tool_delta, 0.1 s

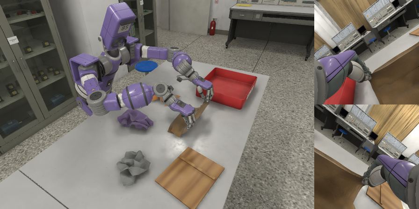R 133 647 728, 23 96 -14, 82 -27 -51, 0, tips 16 39 125, 22 50 126, 6 49 125, -12 47 122. L 253 647 927, 23 96 -15, -82 27 51, 0, tips 16 -38 126, 21 -51 126, 6 -49 125, -12 -47 122. Base. Camera 1543, -2 59 81, 100 4 0

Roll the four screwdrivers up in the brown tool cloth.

R500501498499500500500t503538480i497478490m499491495r500501500 L500499498t504460479i497524488m499509495r500499500 B500500500
